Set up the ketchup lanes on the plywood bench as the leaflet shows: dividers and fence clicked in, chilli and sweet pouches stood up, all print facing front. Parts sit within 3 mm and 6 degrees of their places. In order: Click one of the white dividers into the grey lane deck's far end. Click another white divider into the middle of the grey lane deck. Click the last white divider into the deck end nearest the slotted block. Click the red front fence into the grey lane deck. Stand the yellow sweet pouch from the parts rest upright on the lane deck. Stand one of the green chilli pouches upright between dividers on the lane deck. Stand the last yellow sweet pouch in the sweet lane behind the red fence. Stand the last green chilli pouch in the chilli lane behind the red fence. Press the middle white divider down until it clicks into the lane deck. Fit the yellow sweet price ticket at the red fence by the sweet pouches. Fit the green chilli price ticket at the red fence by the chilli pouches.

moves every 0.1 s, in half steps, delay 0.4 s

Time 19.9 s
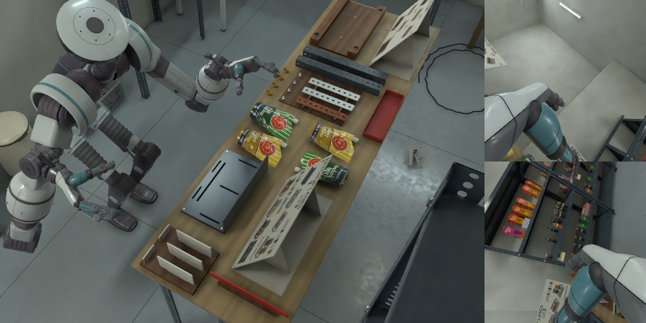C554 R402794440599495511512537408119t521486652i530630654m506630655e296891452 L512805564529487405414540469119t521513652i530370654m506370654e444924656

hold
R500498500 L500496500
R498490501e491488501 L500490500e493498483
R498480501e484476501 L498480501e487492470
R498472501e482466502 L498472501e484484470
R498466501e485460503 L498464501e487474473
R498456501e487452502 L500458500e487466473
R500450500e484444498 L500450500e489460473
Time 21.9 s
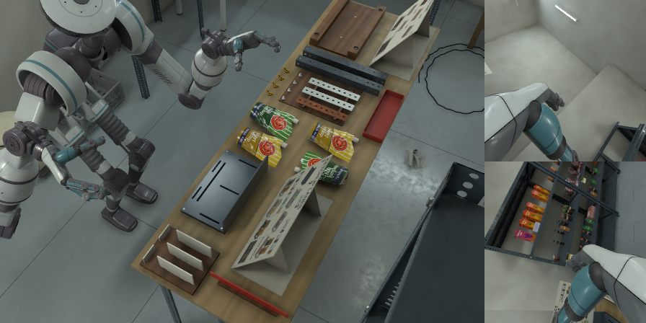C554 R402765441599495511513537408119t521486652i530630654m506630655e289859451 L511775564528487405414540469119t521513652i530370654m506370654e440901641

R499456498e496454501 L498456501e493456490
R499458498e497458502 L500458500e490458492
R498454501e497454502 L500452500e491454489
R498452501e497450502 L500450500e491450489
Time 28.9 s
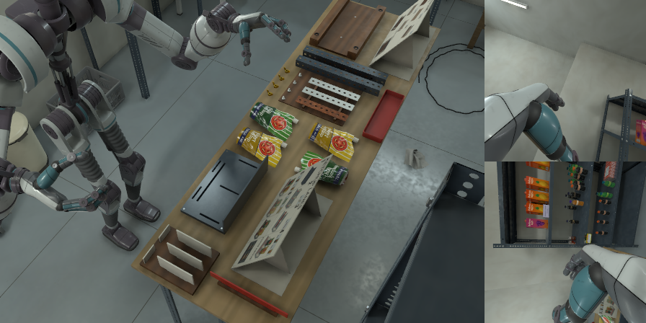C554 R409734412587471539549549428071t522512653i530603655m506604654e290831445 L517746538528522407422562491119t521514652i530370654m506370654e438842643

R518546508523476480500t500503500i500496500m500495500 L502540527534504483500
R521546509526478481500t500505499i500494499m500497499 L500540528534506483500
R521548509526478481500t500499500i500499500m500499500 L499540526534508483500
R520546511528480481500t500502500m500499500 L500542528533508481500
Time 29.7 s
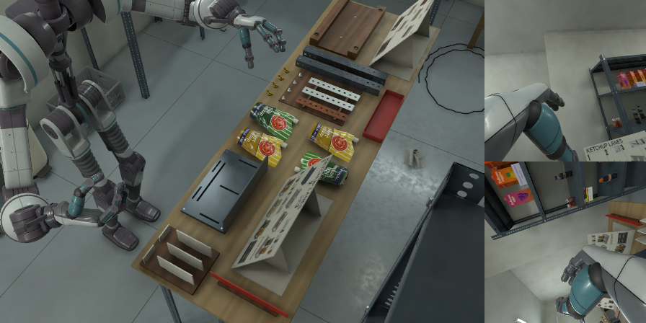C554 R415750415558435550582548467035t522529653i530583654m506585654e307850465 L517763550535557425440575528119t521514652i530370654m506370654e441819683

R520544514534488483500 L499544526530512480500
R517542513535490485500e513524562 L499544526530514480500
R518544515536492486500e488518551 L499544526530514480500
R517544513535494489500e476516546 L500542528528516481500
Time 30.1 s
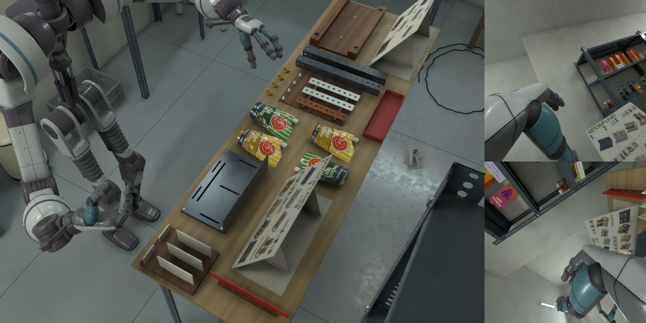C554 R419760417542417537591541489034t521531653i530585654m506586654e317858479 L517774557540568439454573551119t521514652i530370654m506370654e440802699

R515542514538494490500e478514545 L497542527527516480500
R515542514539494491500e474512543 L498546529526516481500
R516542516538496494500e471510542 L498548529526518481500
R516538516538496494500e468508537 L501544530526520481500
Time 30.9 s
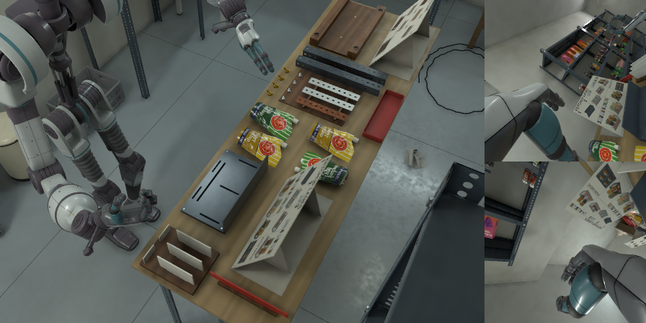C554 R425776421525403493596524515034t521531653i530585654m506586654e315865501 L517792569551575458488554583119t521514652i530370654m506370654e438767715

R513536515538498501500e476502527 L498548529520524479500
R513534515537496504500e473500520 L502548531522524478500
R513532515538496506500e466498506 L499550531522524478500
R512534514539496508500 L498548529520524479500
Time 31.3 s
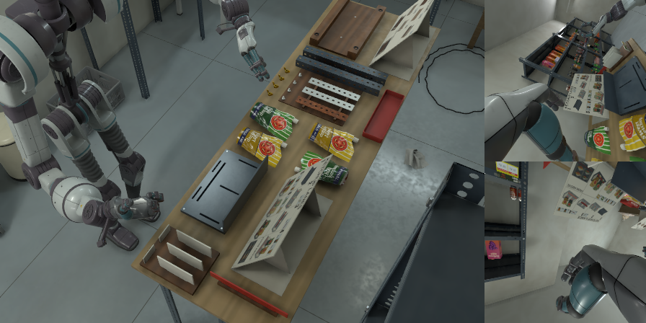C554 R428784423524409467596517523034t521531653i530585654m506586654e309866508 L517802575557574464508539592119t521514652i530370654m506370654e437759717

R511534512539496508500 L499548531520524479500
R511530512537496509500 L499546531520524479500
R511530512536496511500 L500542528517524481500
R511530512537494513500 L501534522514518485500
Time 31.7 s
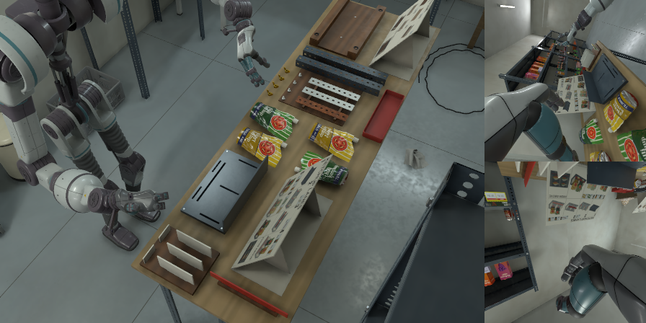C554 R431792425527422444595513529034t521531653i530585654m506586654e303867512 L517812581562570465528522593119t521514652i530370654m506370654e436757718

R512530509537494513500 L502522515510512490500
R512530509536494514500 L501514509506506494500
R512528509537492516500 L500506504503504498500
R510528510535490517500 L499502503
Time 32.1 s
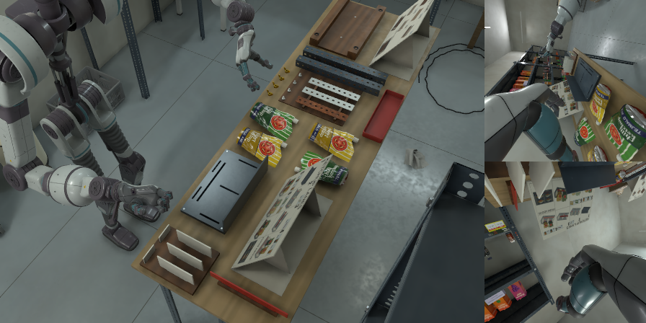C554 R434799427534441427593511534034t521531653i530585654m506586654e294864505 L517821587565565462546505589119t521514652i530370654m506370654e435756719

R511528507535490517500 L500500500500500500500
R510528506535490517500
R511526507533488518500
R511528507533486518500
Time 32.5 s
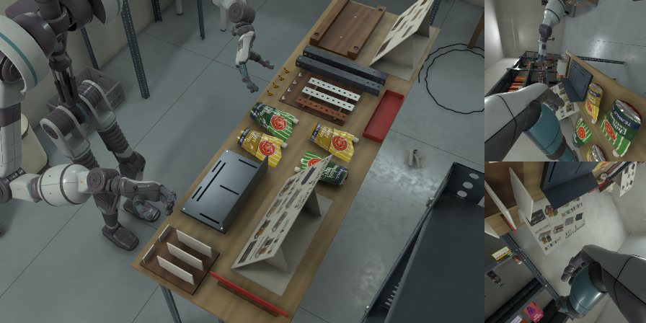C554 R436806429543466416590510542034t521531653i530585654m506586654e285857487 L517823589566564462550500587119t521514652i530370654m506370654e435756719

R512528505533486518500
R512528505533484518500
R513526502532484519500
R513528502532482519500
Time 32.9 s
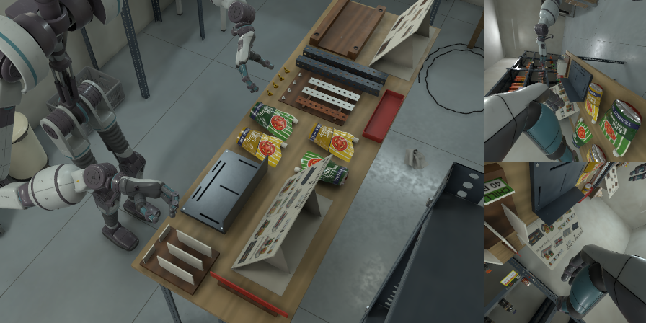C554 R439814431552491415586510551034t521531653i530585654m506586654e281846468 L517823589566564462550500587119t521514652i530370654m506370654e435756719

R513528502531480517500
R513526502531480517500
R513526502531478517500
R514526501529478518500
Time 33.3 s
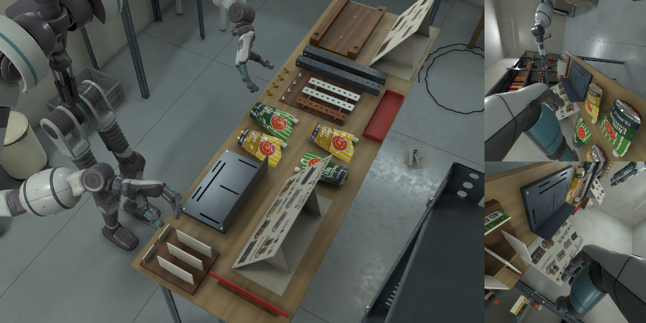C554 R442821432560517421579508561034t521531653i530585654m506586654e280833451 L517823589566564462550500587119t521514652i530370654m506370654e435756719

R513528499529478518500
R514530501529476518500
R513532499531476517500
R512538497531478517500
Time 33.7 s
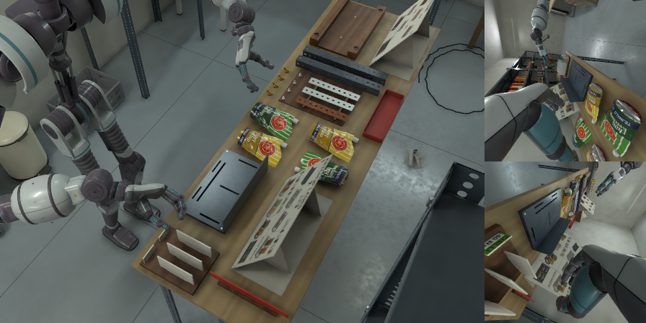C554 R444828434566539436568504573034t522531653i530585654m506586654e280815435 L517823589566564462550500587119t521514652i530370654m506370654e435756719

R513544499527480515500
R512548500519486510500
R508542502512492505500
R504528502
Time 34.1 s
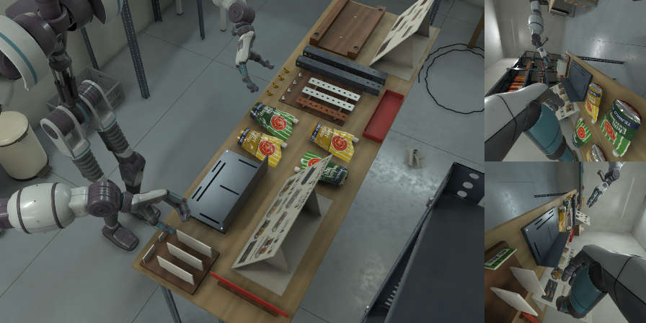C554 R447836435568559456557496582034t522531653i530585655m506586654e284796423 L517823589566564462550500587119t521514652i530370654m506370654e435756719

R503514501501498502500
hold
hold
hold
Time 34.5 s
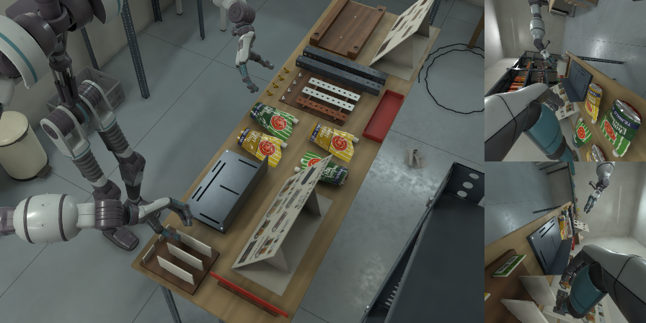C554 R448845435567568469550490586034t522531653i530585655m506586654e289795421 L517823588566565462550500587119t521514652i530370654m506370654e435756719

R510514497t500502500i500498500m500498500
R520530495t500505500i500495500m500495500
R533550493
R539556492t500504500i500495500m500495500
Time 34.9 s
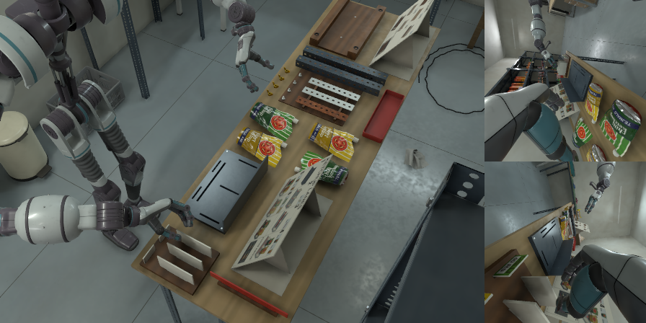C554 R449846435567568470549490586034t522531653i530585655m506586654e290796421 L517823589566564462550500587119t521514652i530370654m506370654e435756719

R537554492t500503500i500495500m500495500
R527540494t500503500i500495500m500495500
R513520495t500503500i500495500m500495500
Rt500504500i500495500m500495500
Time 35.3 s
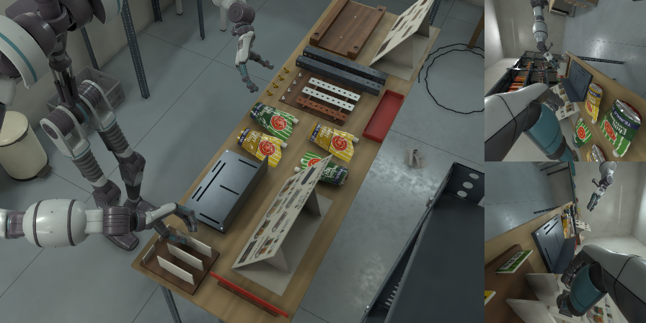C554 R454853434567568470549490586025t522535653i530581655m506581654e294800422 L517823589566564462550500587119t521514652i530370654m506370654e435756719

R498500497t499504500i500495500m500495500
Rt499504500i500495500m500495500
Rt500504500i500495500m500495500
R500500500500498500500t500504500i500495500m500495500
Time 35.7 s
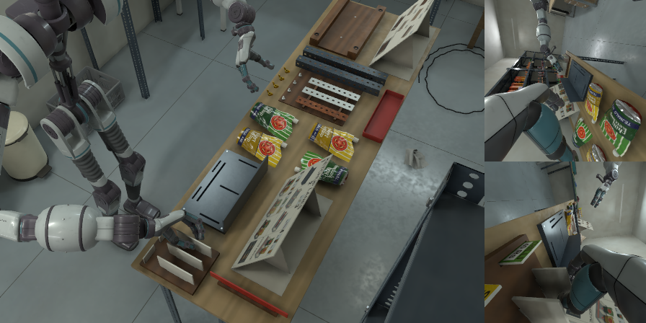C554 R458860433567568470549490586016t522539653i530575655m506575654e300807425 L518823588566564462550500587119t521514652i530370654m506370654e435756719

Rt500504500i500495500m500495500
Rt500505499i500497499m500499499
Rt502515495i500491496m500496497
Rt503526489i499485492m501493495
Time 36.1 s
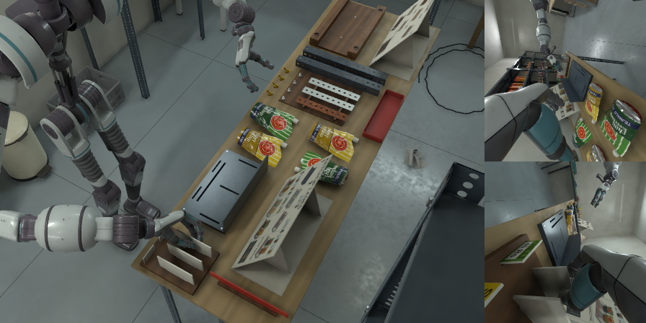C554 R458860433567568470549490586005t521543653i530569655m506569655e300807425 L517823589566564462550500587119t521514652i530370654m506370654e435756719

Rt503527488i499483492m501491495
Rt503527489i499483492m501490495
Rm500490496
hold
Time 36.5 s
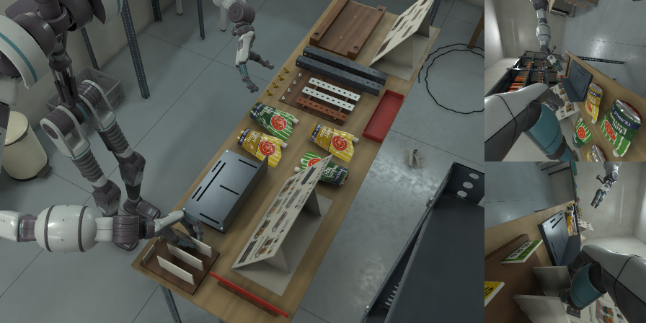C554 R458860433567568470549490587001t521546653i530566654m506568654e300807425 L517823589566564462550500587119t521514652i530370654m506370654e435756719

R500496500
R500482500
R500466504
R503460529
R504466560
R510480586
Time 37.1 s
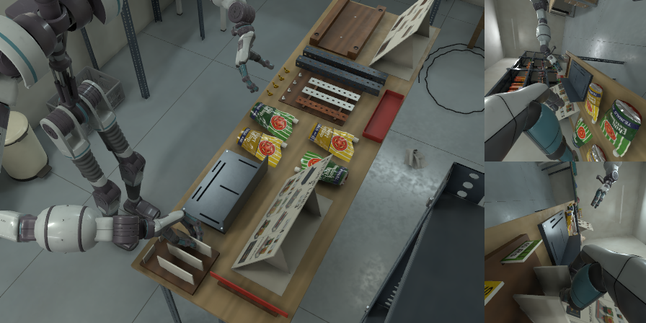C554 R458860433567568470549490587000t521547652i528565654m505567654e300807425 L517823588566564462550500587119t521514652i530370654m506370654e435756719

R518492600
R533498606
R544500601
R551502597
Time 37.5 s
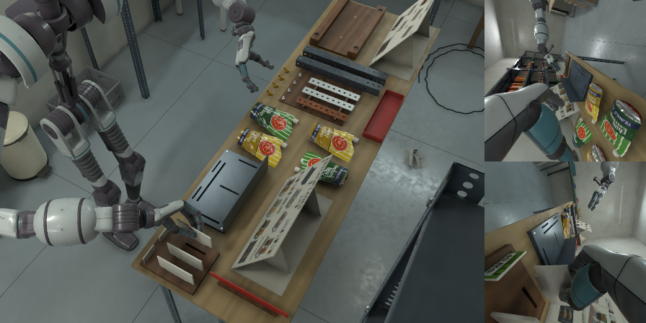C554 R459853440567568470549490587000t521547652i528565654m505567654e300805424 L517823588566564462550500587119t521514652i530370654m506370654e435756719

R553502596
R554502598
R554502598
R554502598
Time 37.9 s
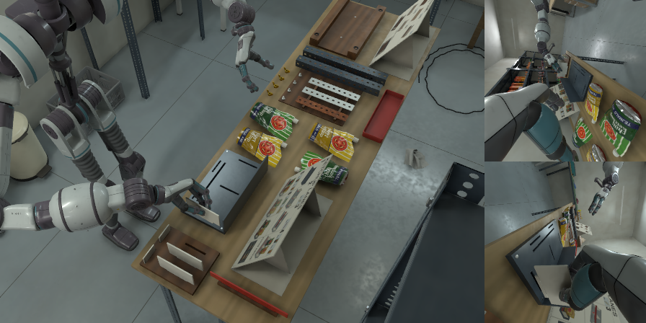C554 R466852461567568470549490587000t521547652i528565654m505567654e307813428 L517823589566564462550500587119t521514652i530370654m506370654e435756719

R553500596
R553500596e571554563
R553502596e571550568
R553502596e572544569
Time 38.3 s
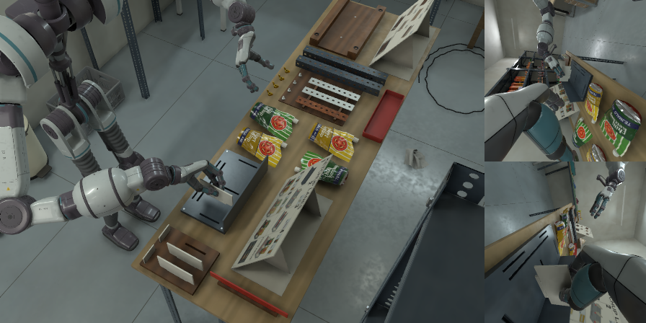C554 R477853481567568470549490587000t521547652i528565654m505567654e321825437 L517823589566564462550500587119t521514652i530370654m506370654e435756719

R555500595
R552504595
R549506589
R538508570
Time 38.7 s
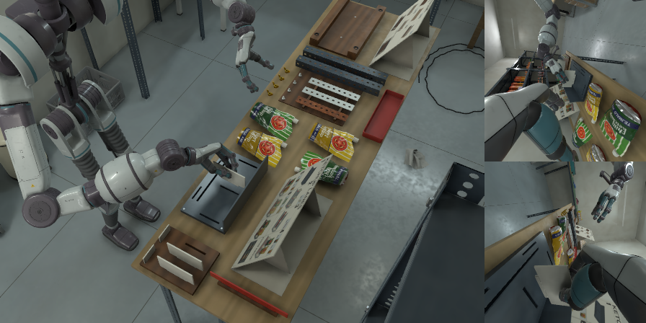C554 R488853501567568471549490587000t521547652i528565654m505567654e336836449 L517823589566564462550500587119t521514652i530370654m506370654e435756719

R526512550
R513512527
R505504513
hold
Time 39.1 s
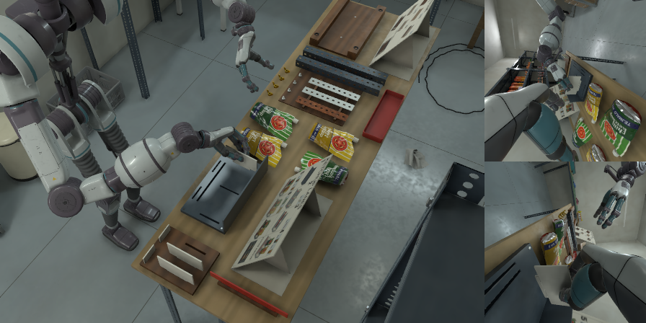C554 R498854519567568470549490587000t521547652i528565654m505567654e351842463 L517823589566564462550500587119t521514652i530370654m506370654e435756719

R500500500
hold
hold
R500500500
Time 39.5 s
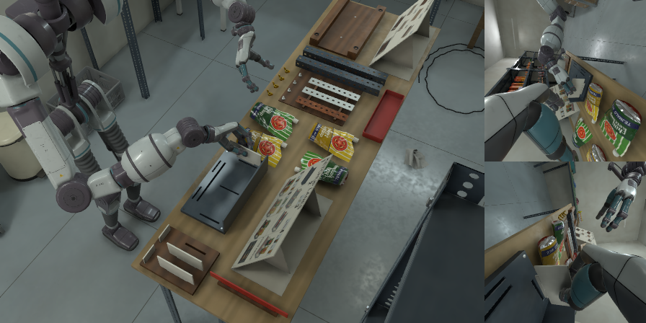C554 R501855525567568470549490587000t521547652i528565654m505567654e355844469 L517823589566564462550500587119t521514652i530370654m506370654e435756719

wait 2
R501502497499498498500
R502502496496498498500
R506502494494498494500
R506502494493496492500
R503504494494496494500
R502502496
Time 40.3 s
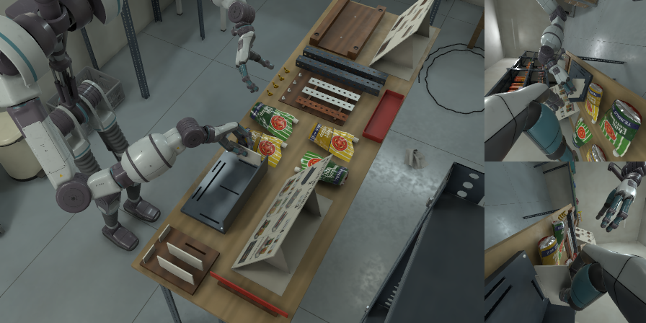C554 R501856525568568471548490587000t521547652i528565654m505567654e355844468 L517823589566564462550500587119t521514652i530370654m506370654e435756719

R502500499499498498500t502526489i501483493
hold
hold
R500500500
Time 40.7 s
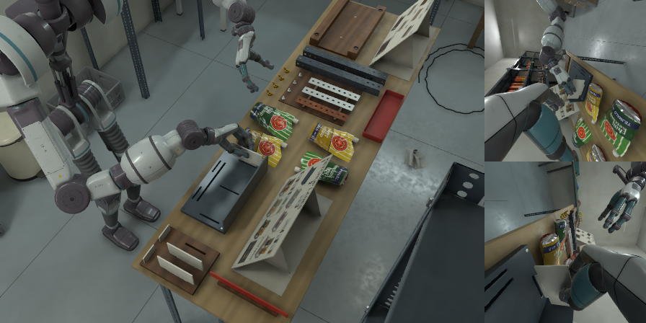C554 R502856523571563469546492589000t521547652i528565654m505567654e354843467 L517823589566564462550500587119t521514652i530370654m506370654e435756719

hold
hold
hold
R501500502
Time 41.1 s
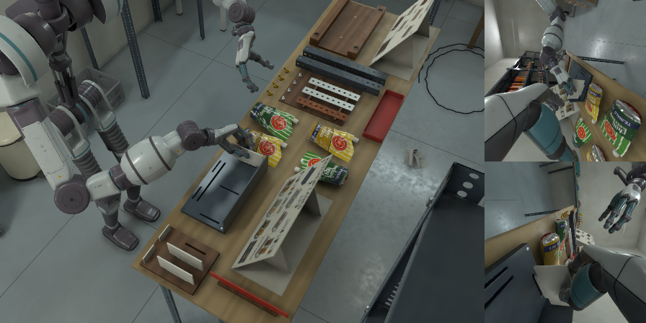C554 R503856523572563470545492589000t521547652i530565654m505567654e354843467 L517823589566564462550500587119t521514652i530370654m506370654e435756719

R501504502502500499500
R500506500
R500508500
R500508500
R498508501i499484493m501490495
R497504502
R498502501502500503500
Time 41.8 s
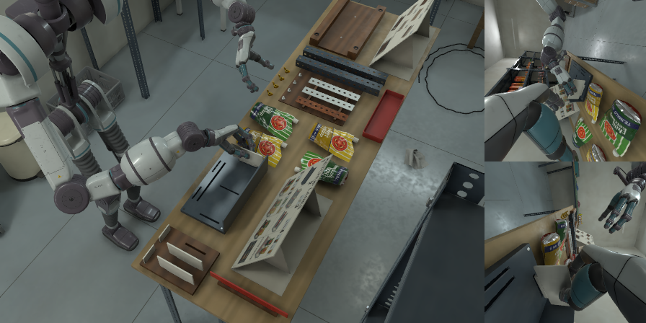C554 R503857523572563470545491589000t521547652i530565654m505567654e354843467 L517823589566564462550500587119t521514652i530370654m506370654e435756719

R502502499504500507500
R507504496505502509500
R507506496504500507500
R505508497503500505500
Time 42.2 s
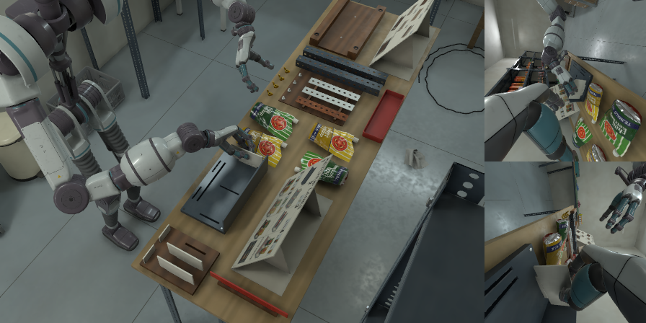C554 R502858523572563470545491589000t521547652i530565654m505567654e353844467 L517823588566564462550500587119t521514652i530370654m506370654e435756719

R501508497
R500510500
R500516500
R500520500
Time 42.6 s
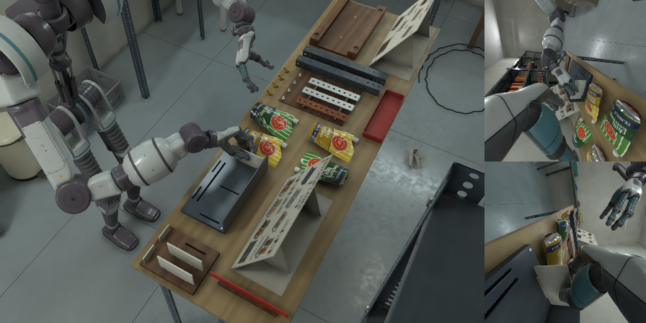C554 R503859523569567472546491589000t521547652i530565654m505567654e355843467 L517823589566564462550500587119t521514652i530370654m506370654e435756719

R500524500
R501526497 L503500501
R502500499t505526489i498483492m501491495 L502502499
hold
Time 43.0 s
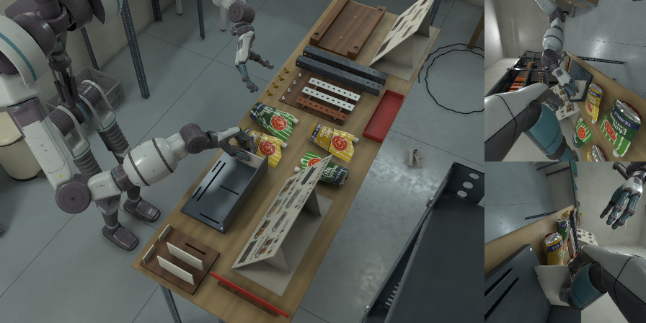C554 R504860523568567472546490588000t520547652i530565654m505567654e356842467 L517823589566564462550500587119t521514652i530370654m506370654e435756719

L503500498
hold
hold
hold
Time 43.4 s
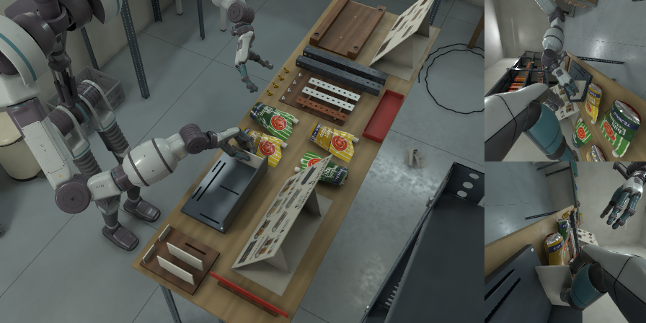C554 R503861523568567472546490588000t519547652i530566654m505567654e356843467 L517823589566564462550500587119t521514652i530370654m506370654e435756719

hold
R502498499
R502496499
hold
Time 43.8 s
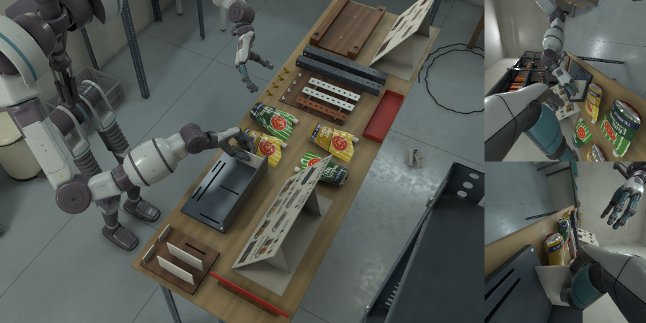C554 R503861523568568472546491588000t519547652i527565654m505567654e356842467 L517823589566564462550500587119t521514652i530370654m506370654e435756719

R503494498t504526490i502482492m501491496
hold
R500500500500500500500 L500500500
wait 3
R502500499
hold
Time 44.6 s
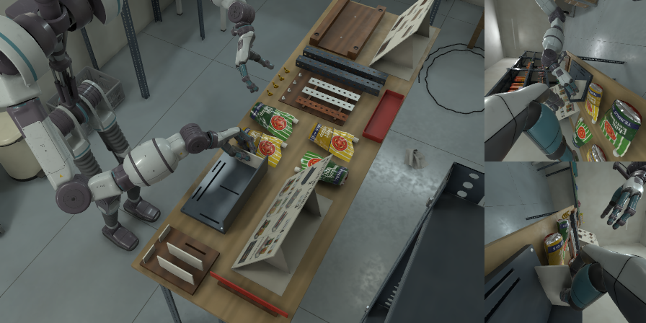C554 R503860523568568472546491588000t519547652i528566654m505567654e356842466 L517823589566564462550500587119t521514652i530370654m506370654e435756719

Rt502519493i500487495m501494497
R502504499t500506498i500496498m500498499
Rt500499500i500501500m500501500
hold
R502498499t500499500m500501500
R495484503i500501500m500501500
R486466508t500497500i500503500m500503500
R476450511t501493500i500510500m500508500
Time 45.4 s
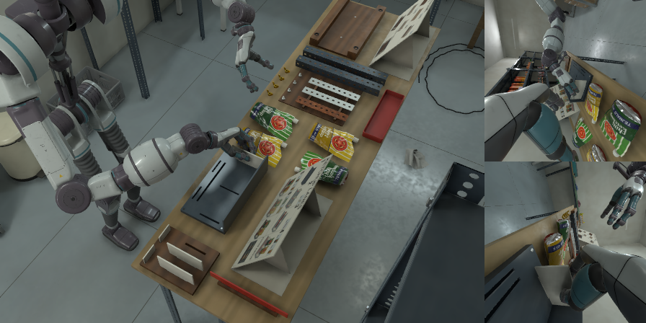C554 R503861523568568472546491588002t519545652i528567654m505568654e356842466 L517823589566564462550500587119t521514652i530370654m506370654e435756719

R468444505t502489500i501512500m500511500
R457450477501500502500t502488501i501513500m500512500
R448460445502502503500i501509500m501509500
R445476416503502505500t501496501
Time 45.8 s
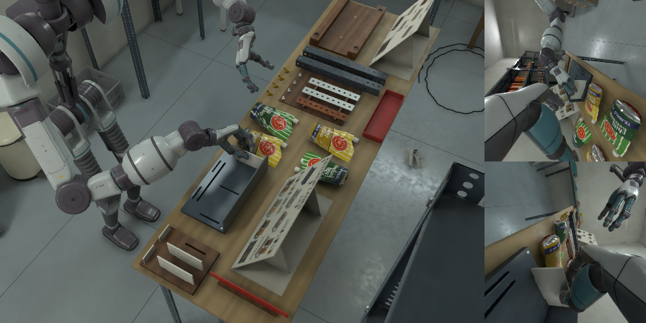C554 R502856524568568472546491588006t519543652i528569654m505571654e356842466 L518823588566564462550500587119t521514652i530370654m506370654e435756719

R445488405503500505500
R448494401503500505500
R450496402503502505500e430464439
R450496402503502505500e430462443
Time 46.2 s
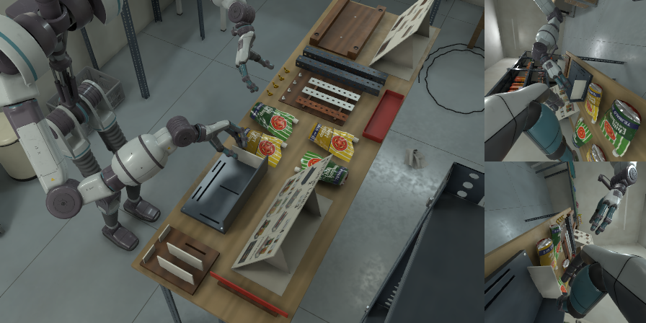C554 R494847520567569472546491588031t521532653i529583654m505583654e351839459 L517823589566564462550500587119t521514652i530370654m506370654e435756719

R449498403503502505500
R449496400
R449498400
R448498401501500502500
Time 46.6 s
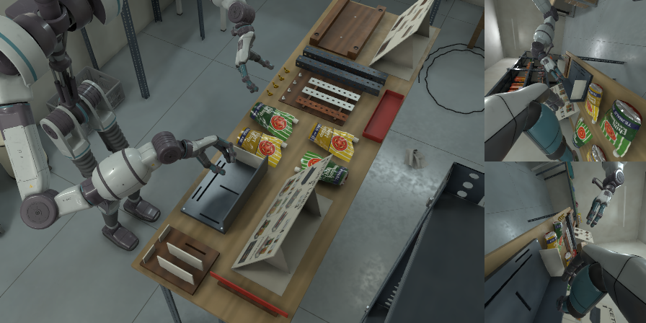C554 R482845498564572473547490588034t521530653i530585654m506585654e337832446 L517823588566564462550500587119t521514652i530370654m506370654e435756719

R449500403
R449502403500502500500
R449504403
R450502404498502497500
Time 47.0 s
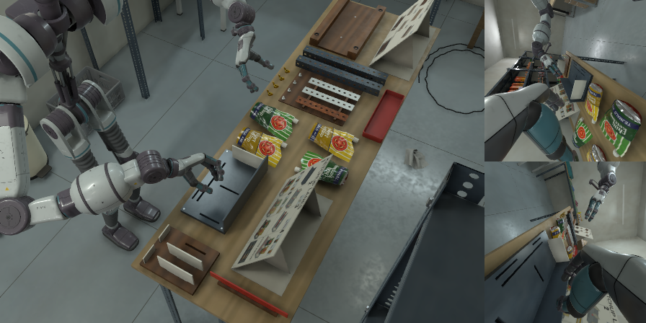C554 R471845478563573474548490587034t521530654i530585654m506585654e322822434 L517823588566564462550500587119t521514652i530370654m506370654e435756719

R450502404
R447506404498502497500
R447506404497502495500
R450510404497500495500
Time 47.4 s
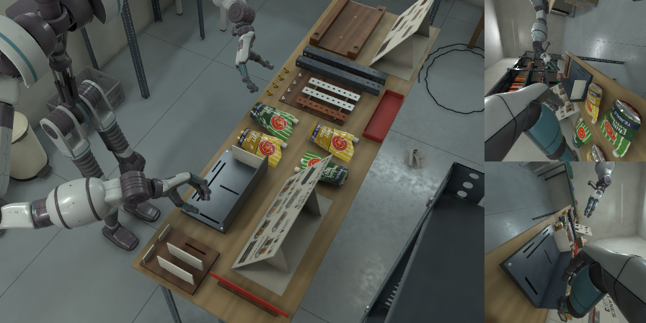C554 R460845458563573473549490587034t521530654i530585654m506585654e307811426 L517823589566564462550500587119t521514652i530370654m506370654e435756719

R452514412498500497500
R463514431
R476514454
R489512476
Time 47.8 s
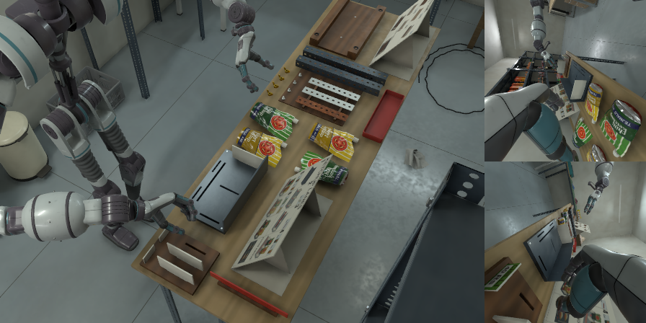C554 R450846438565570471549490586034t521530654i530585654m506585654e294801423 L517823588566564462550500587119t521514652i530370654m506370654e435756719

R496506489
R498502497
hold
hold
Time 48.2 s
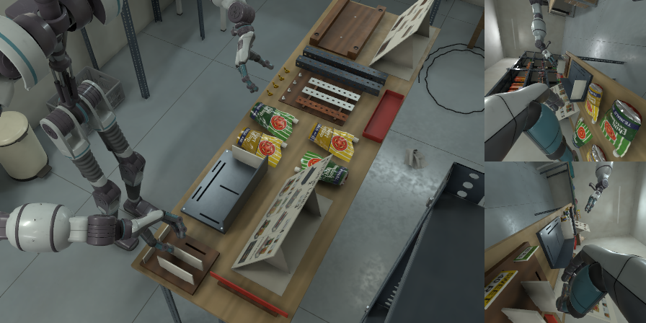C554 R443849425566569471549489587034t521530654i530585654m506585654e286797422 L517823588566564462550500587119t521514652i530370654m506370654e435756719

hold
R502502499t500503500i500501500
R509512495t500506500i500497500m500496500
R518524492t500507500i500496500m500495500
R529536490t500506500m500495500
R534542487t500505500i500496500m500495500
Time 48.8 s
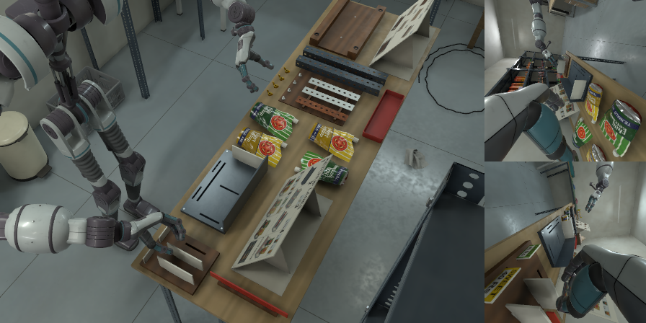C554 R443849425566570471549490586034t521530654i530585654m506585654e285796423 L517823589566564462550500587119t521514652i530370654m506370654e435756719

R532540488t500505500i500496500m500495500
R526530490t500505500i500496500m500495500
R512514493t500505500i500496500m500495500
R502504496t500505500i500496500m500495500
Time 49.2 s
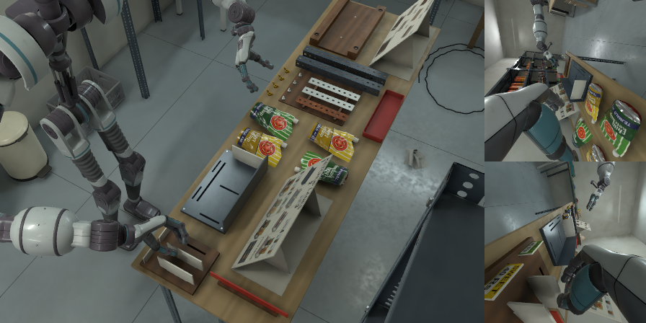C554 R446853423566570471549490586023t521537654i530581654m506581654e289801424 L517823589566564462550500587119t521514652i530370654m506370654e435756719

R496500498t500505500i500496500m500495500
R496500498t500505500i500496500m500495500
Rt500501500i500496500m500495500
Ri500496500m500500499
